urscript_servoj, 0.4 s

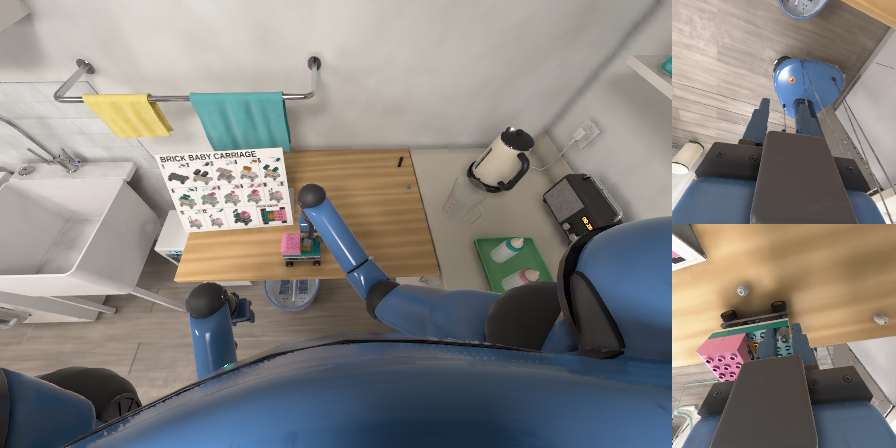R joints -26 18 91 0 -109 34, 492 -15 96, 0 0 -100, -14 -99 0, 24. L joints 6 -26 135 0 -109 -6, 265 234 91, 0 0 -100, 0 -100 0, 40. Torso joints 831. Base. Head -10 59. Camera 97 -12 833, 51 -9 -86, -17 -99 0
servoj([-0.4539, 0.3081, 1.5896, -0.0004, -1.8965, 0.5952]) # right
rq_move(189) # right
servoj([0.0980, -0.4567, 2.3623, -0.0006, -1.9053, -0.0966]) # left
rq_move(145) # left
set_torso([0.831])
set_base([0.000, 0.000, 0.0000])
set_head([-0.1725, 1.0307])

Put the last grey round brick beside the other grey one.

servoj([-0.4521, 0.3191, 1.6332, -0.0003, -1.9516, 0.5934]) # right
rq_move(164) # right
set_base([0.000, 0.000, -0.0006])
set_head([-0.1747, 1.0311])
